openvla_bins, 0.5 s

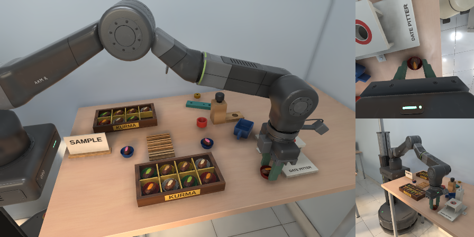R 250 138 592, 2 81 58, 7 58 -81, 41. Base. Camera 1286, -2 -81 -58

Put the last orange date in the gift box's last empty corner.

121 102 115 127 124 127 90 128 128 128
